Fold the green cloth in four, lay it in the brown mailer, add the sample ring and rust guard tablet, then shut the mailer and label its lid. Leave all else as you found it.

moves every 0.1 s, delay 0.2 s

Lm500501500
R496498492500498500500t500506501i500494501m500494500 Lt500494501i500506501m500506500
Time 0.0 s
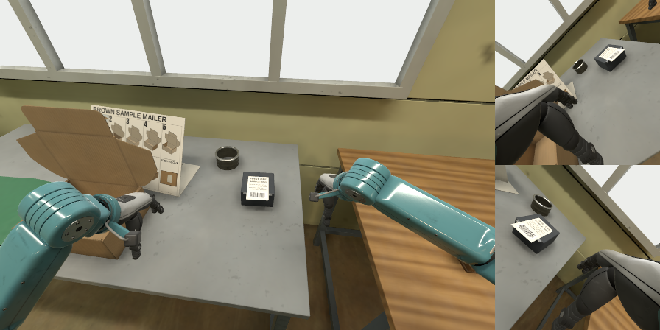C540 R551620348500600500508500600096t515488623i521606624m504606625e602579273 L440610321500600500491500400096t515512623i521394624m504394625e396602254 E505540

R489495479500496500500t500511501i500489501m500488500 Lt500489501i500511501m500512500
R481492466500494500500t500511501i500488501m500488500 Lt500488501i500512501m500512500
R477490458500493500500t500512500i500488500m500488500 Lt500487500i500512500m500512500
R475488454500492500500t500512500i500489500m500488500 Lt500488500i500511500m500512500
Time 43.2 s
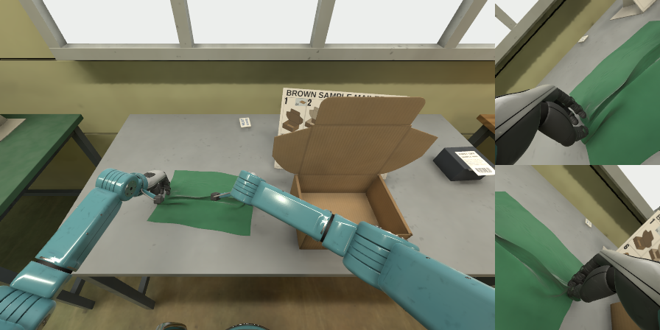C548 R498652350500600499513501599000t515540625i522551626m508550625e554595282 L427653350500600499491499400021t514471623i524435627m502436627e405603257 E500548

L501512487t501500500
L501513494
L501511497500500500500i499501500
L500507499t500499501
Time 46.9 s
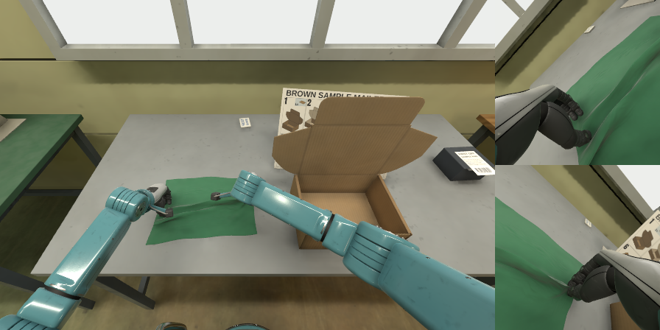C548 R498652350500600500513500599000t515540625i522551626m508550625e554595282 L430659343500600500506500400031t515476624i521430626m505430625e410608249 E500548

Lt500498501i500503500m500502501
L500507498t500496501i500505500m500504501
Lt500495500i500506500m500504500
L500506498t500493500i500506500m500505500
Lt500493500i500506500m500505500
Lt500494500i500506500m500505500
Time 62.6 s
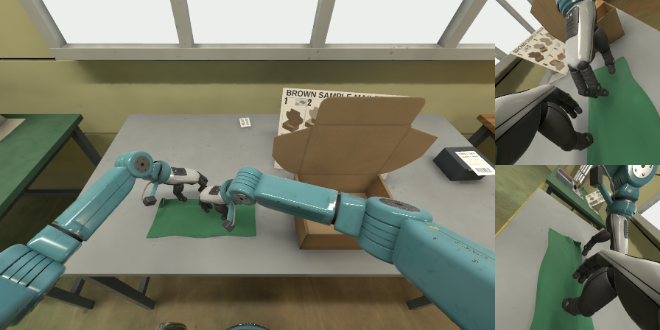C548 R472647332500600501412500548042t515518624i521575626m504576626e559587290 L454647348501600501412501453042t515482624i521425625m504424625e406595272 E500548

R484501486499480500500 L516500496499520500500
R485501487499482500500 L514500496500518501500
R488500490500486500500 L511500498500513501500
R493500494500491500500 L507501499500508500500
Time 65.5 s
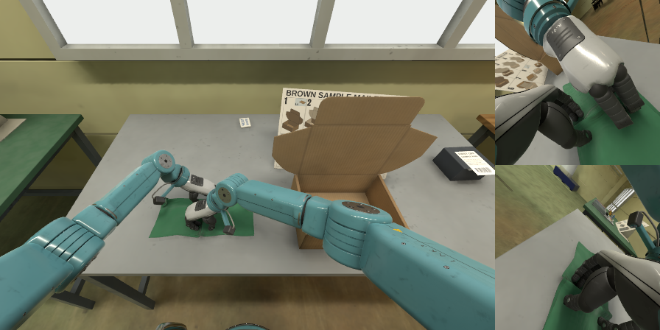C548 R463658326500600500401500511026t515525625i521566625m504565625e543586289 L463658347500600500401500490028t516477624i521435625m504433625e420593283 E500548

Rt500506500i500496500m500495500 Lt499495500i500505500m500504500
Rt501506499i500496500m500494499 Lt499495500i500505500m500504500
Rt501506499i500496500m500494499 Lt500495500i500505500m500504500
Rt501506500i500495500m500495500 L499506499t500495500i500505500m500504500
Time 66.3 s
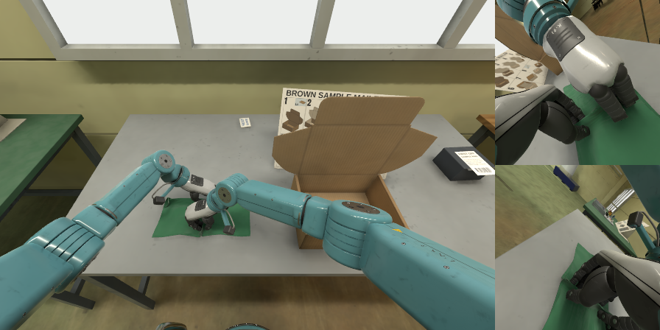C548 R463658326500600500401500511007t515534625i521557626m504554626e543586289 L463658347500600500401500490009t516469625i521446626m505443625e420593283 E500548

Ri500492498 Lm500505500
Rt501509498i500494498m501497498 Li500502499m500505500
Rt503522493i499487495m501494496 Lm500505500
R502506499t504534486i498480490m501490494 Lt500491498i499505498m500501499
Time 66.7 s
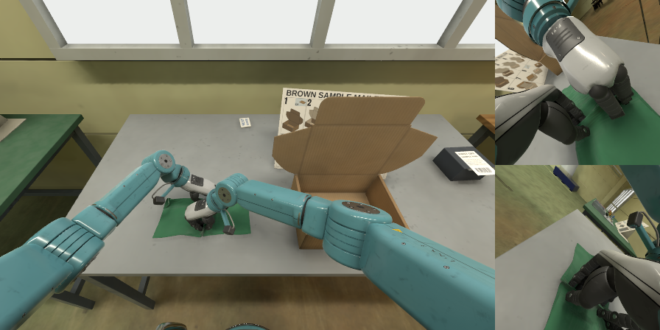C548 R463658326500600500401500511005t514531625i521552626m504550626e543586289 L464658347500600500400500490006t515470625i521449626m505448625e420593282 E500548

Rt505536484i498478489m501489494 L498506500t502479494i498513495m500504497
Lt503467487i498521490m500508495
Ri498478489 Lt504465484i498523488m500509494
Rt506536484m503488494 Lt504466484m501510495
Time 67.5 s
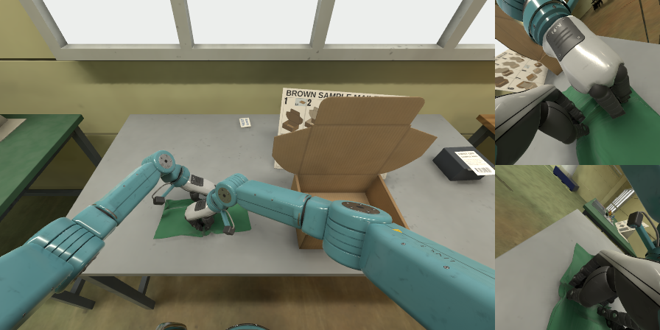C548 R463658326500600500401500511000t514535625i521550626m505550626e543586289 L463658347500600500401500490001t516467624i521451625m503451624e420593283 E500548

R503505499
R503495500e506495505 L498495499
R503483500499499499500t506536483e513488512 L497482500499500500500
R502480499i497477488e512488511 L498479501
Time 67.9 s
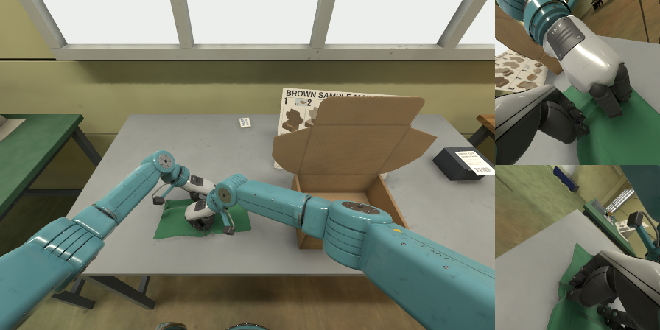C548 R463658326500600500401500511000t514535625i521550626m503549625e543586289 L463658347500600500401500490000t516467624i521452625m506451624e420593283 E500548

Rm503487493
R500497499
Rt506537483
hold
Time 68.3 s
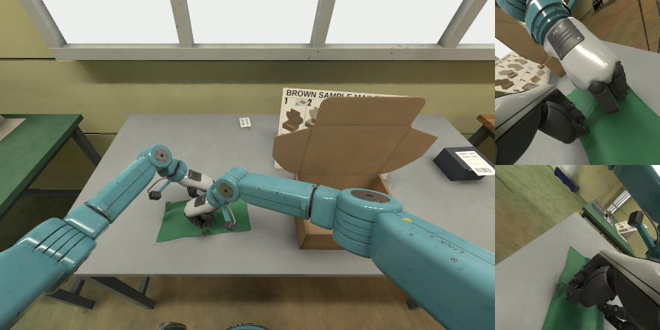C548 R464652326501600500401501511000t513534625i521549625m502549626e547583292 L463652347500600500401500490000t516467624i521452625m507452624e417592282 E500548

hold
R494487500m503486493 L494486500
R487472500 L487472500
R481460501 L481460501
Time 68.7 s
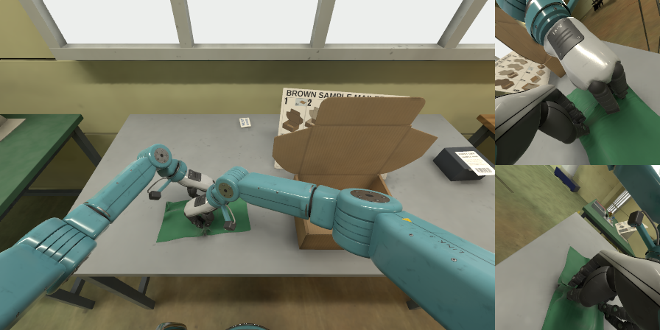C548 R464652326501600499401501511000t513534625i522549625m503549626e547583292 L463652346500600500401500490000t516467624i521452625m507452624e417592282 E500548

R479456500 L479456500
R478453501 L478453500
R478452501e486470512 L478452500
R478452501e485465512 L478452500
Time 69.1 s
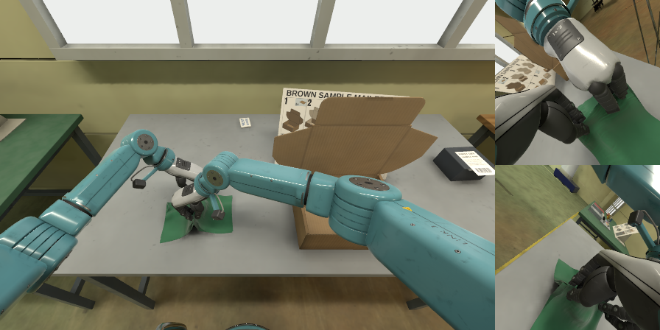C548 R457638326501600499401501511000t513534625i521549625m503549626e544577295 L456638347500600500401500490000t516467624i521452625m507452624e409589281 E500548

R481457500e487470509 L482457500
R498482500 L498482500
R515509500 L515509500
R526525501 L525526500
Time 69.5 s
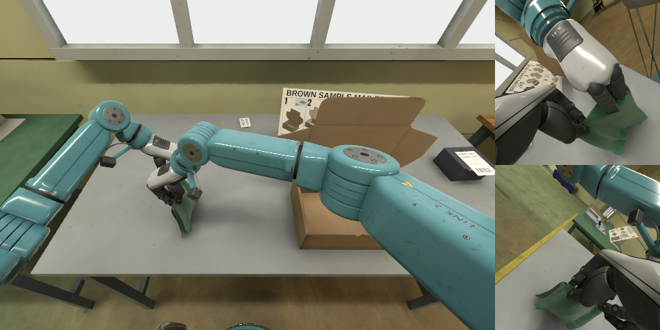C548 R448619326501600499401501511000t513534625i521549625m503549626e538564300 L448618347500600500401500490000t516467624i521452625m507452624e401583282 E500548

R527529500500500499500 L527529500500500499500
R527531499500500497500 L527531499500500497500
R527532499500500496500 L527532499500500496500
R528532500500500496500 L528533500500500496500
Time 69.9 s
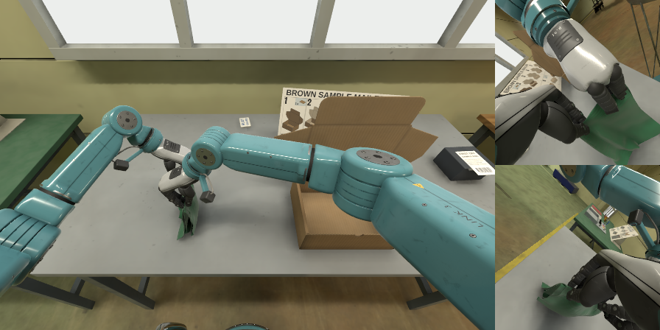C548 R456625326501600499401501511000t513534625i521549625m503549626e546568300 L455625346500600499401500490000t516467624i521452625m507452624e406586282 E500548

R529533500500500496500 L528533500501500496500
R528532500500500496500 L528532499501500496500
R528532499500500496500 L528533499501500496500
R528532500500500496500 L528532500501500496500
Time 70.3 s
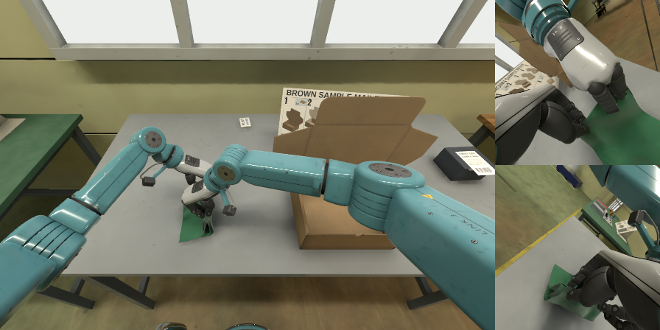C548 R468638326507600500401507511000t513534625i521549625m503549626e553574298 L467638346506600499401506490000t516467624i521452625m507452624e414591282 E500548

R527532500501500496500 L527531500500500496500
R522526500501500496500 L522526500500500497500
R516519500 L516519500
R509510500 L508510500501500499500
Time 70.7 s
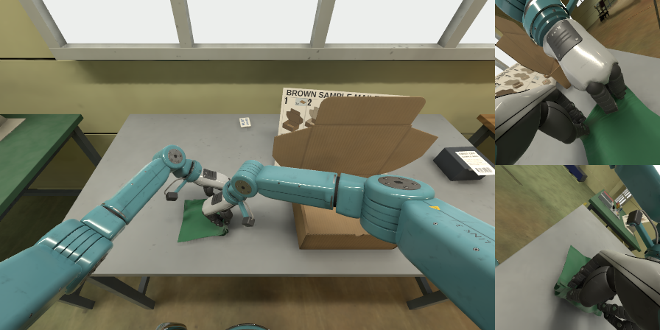C548 R480652326512599500401512511000t513534625i521549625m503549626e559579295 L479652346512599500401512490000t516467624i521452625m507452624e425594282 E500548

hold
Lm498510495
hold
hold
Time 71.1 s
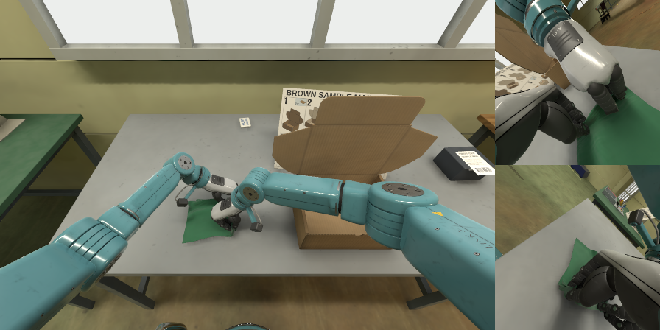C548 R484657326514599501402514511000t513534625i521548625m503549626e561581294 L483656346514599500401514490000t516467624i521452625m507452624e430594283 E500548

R499489497 L498490498t503464484
R498476495 L497478496500500501500
R497465494500499501500 L496466493501500502500
R497460492500499502500 L496460491501500502500
R496458490500499502500 L496458489501500502500m498511494
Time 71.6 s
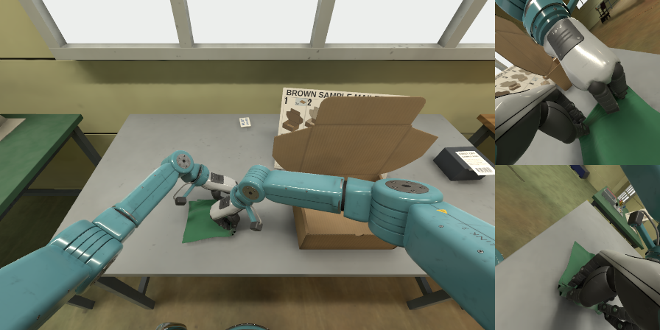C548 R484652325514599501402514511000t513534625i521548625m503549626e563579295 L483652345513599500401513490000t516467625i521452625m507452625e427595282 E500548

R495459489500499502500e511482507 L496459488501500502500
R494459486500499502500e509481507 L495458485501500502500
R493457482500499502500 L493457482502500502500
R492458478500499502500 L492458478502500502500
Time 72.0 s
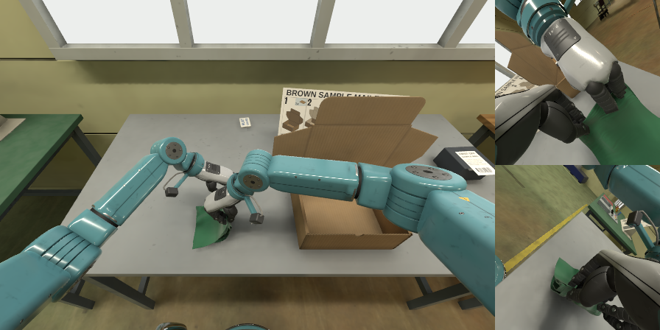C548 R482635321511599501401511509000t513534625i521548625m503549626e568573298 L481636341510599503401510490000t516467625i521452625m507452625e418595279 E500548

R490459476500499503500 L491459476501500502500
R490459474500499503500 L490459475501500502500
R490459474 L490459475501500502500
R490460474500499502500 L490459474501500502500
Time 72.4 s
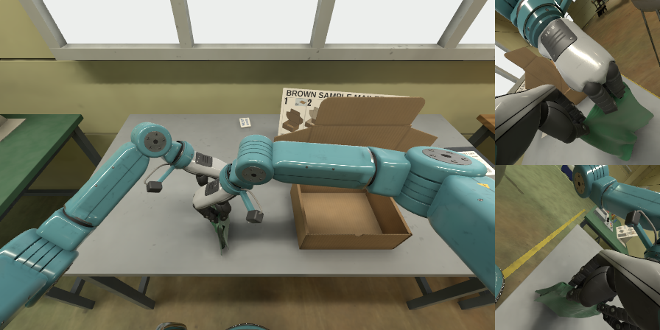C548 R479618312508600502401507508000t513534625i521549625m503549626e570567300 L478618333507600506401507490000t516467625i521452625m507452625e409593277 E500548

R489459474500499503500 L490459474501500502500
R489459475500499503500e491480507 L490459474501501503500
R490461475500499502500 L491460476501501503500
R492468479500499502500 L492468480501500502500
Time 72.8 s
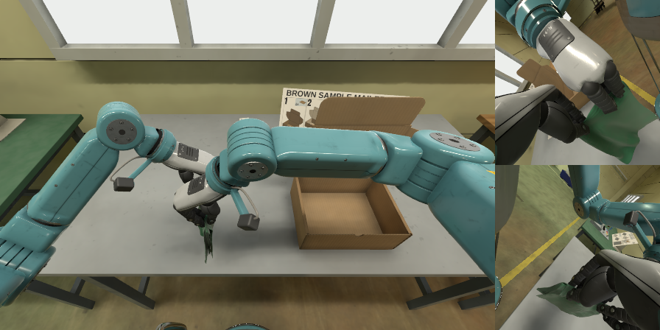C548 R474601301504600503400503507000t513534625i521549625m503549626e568560303 L474601322503600508401504490000t516467625i521452625m507452625e402589277 E500548

R494477485 L494477485
R497488492 L497487492
hold
hold
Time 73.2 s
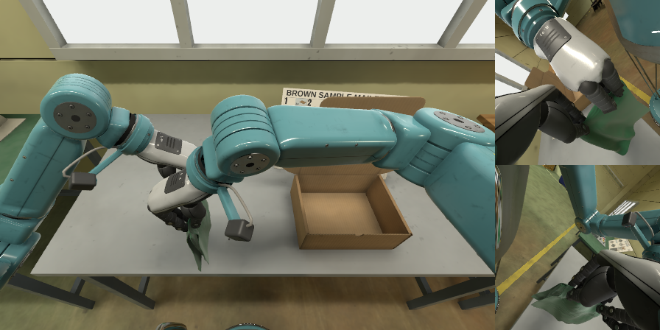C548 R471587293501600503400501506000t513534625i522549625m503549626e564553305 L470588313500599510400501490000t516467625i521452625m507452625e399584279 E500548

R500500501
hold
hold
hold
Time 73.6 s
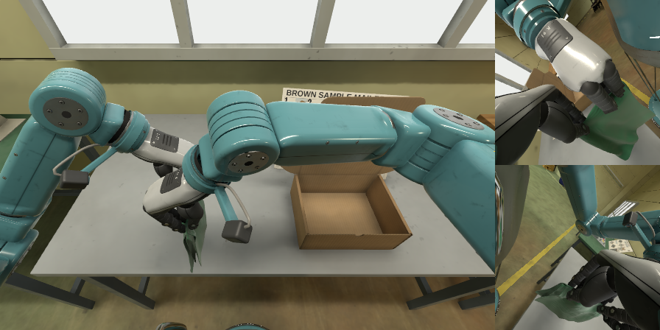C548 R470586292501600503400501506000t513534625i522549625m503549626e563553305 L470586313500600510400501490000t516467625i521452625m507452625e399583279 E500548

hold
hold
hold
hold
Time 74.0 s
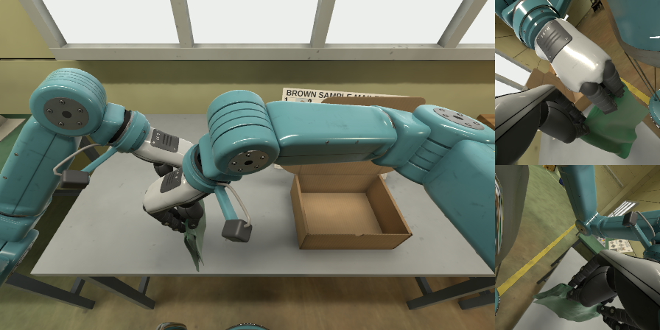C548 R470586292501600503400501506000t513534625i522549625m503549626e563553305 L470586313500600510400501490000t516467625i521452625m507452625e399583279 E500548

hold
hold
hold
hold
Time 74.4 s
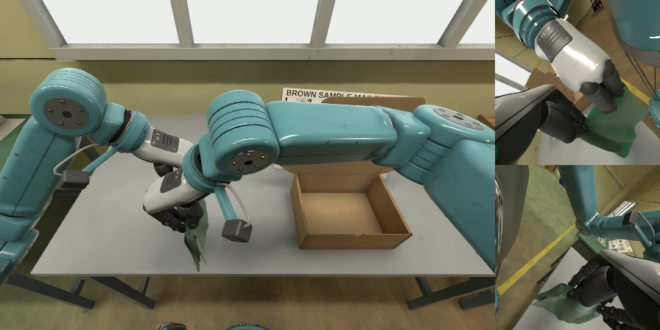C548 R470586292501600503400501506000t513534625i522549625m503549626e563553305 L470586313500600510400501490000t516467625i521452625m507452625e399583279 E500548

hold
hold
hold
hold
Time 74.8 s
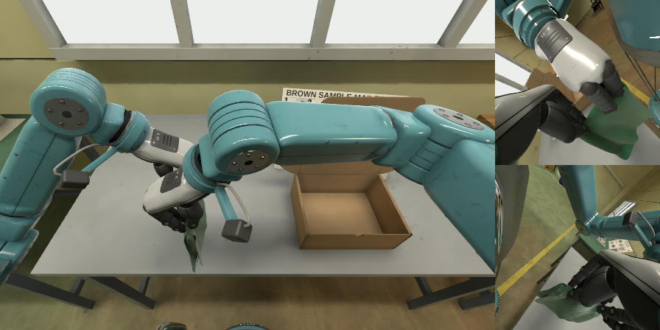C548 R470586292501600503400501506000t513534625i522549625m503549626e563553305 L470586313500600510400501490000t516467625i521452625m507452625e399583279 E500548

hold
hold
hold
hold
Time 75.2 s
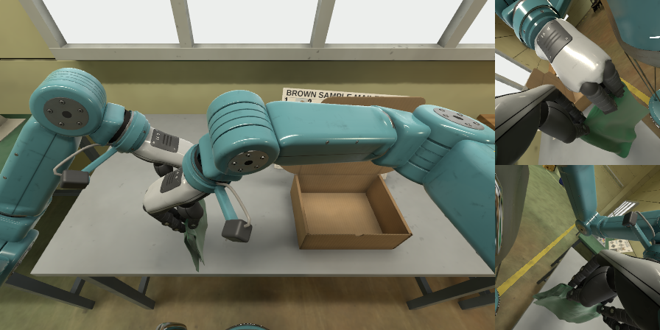C548 R470586292501600503400501506000t513534625i522549625m503549626e563553305 L470586313500600510400501490000t516467625i521452625m507452625e399583279 E500548

hold
B501498500
B503492500
B507482500
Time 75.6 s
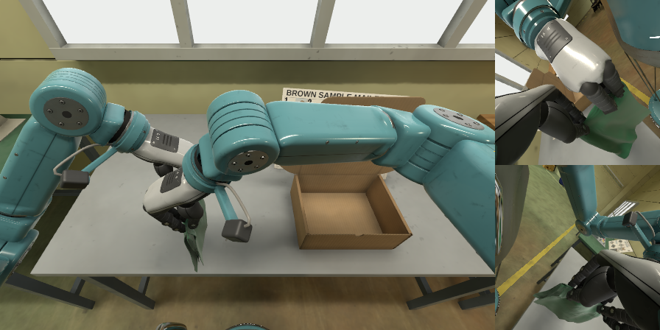C548 R470586292501600503400501506000t513534625i522549625m503549626e563553305 L470586313500600510400501490000t516467625i521452625m507452625e399583279 E500548

L502500500500500501500 B511471500
B514461501
B517453501
B519447500
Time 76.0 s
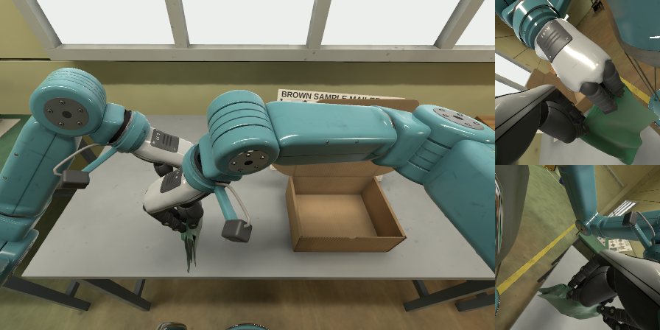C548 R471586292501600503400501506000t513534625i522549625m503549626e564553305 L470586313500600510400501490000t516467625i521452625m507452625e400583280 E500548

B521442500
B522439501
B523438501
B523438501
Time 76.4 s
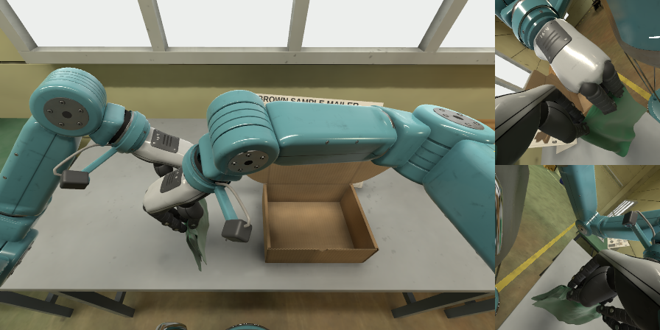C548 R470586292501600503400501506000t513534625i522549625m503549626e564553305 L470586313500600510400501490000t516467625i521452625m507452625e399583280 E500548

B522440500
B521444500
L500500500 B519449501
B516456501
